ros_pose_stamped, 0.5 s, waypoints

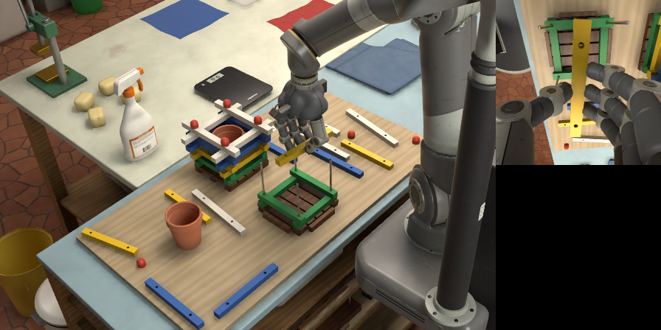R 459 -36 228, 5 -1 -100, 99 -11 5, 12, tips 0 -19 175, 30 17 178, 0 17 178, -30 16 178. Base. Camera -416 905 1244, 58 -50 -64, -70 -71 -9
pose: {position: {x: 0.4594, y: -0.0357, z: 0.2280}, orientation: {x: 0.744, y: 0.668, z: 0.016, w: 0.021}}
gripper: {position: 0.0120}
thumb: {thumb_x: 0.0000, thumb_y: -0.0187, thumb_z: 0.1749}
index: {index_x: 0.0303, index_y: 0.0167, index_z: 0.1777}
middle: {middle_x: 0.0000, middle_y: 0.0166, middle_z: 0.1775}
ring: {ring_x: -0.0303, ring_y: 0.0164, ring_z: 0.1777}
base: {forward: 0.0000, left: 0.0000, turn_left: 0.000}

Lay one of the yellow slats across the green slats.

pose: {position: {x: 0.4171, y: -0.0164, z: 0.2064}, orientation: {x: 0.708, y: 0.706, z: 0.013, w: 0.012}}
gripper: {position: 0.0006}
thumb: {thumb_x: 0.0000, thumb_y: 0.0031, thumb_z: 0.1651}
index: {index_x: 0.0303, index_y: 0.0047, index_z: 0.1729}
middle: {middle_x: 0.0000, middle_y: 0.0046, middle_z: 0.1734}
ring: {ring_x: -0.0303, ring_y: 0.0044, ring_z: 0.1729}
base: {forward: 0.0001, left: 0.0000, turn_left: 0.000}
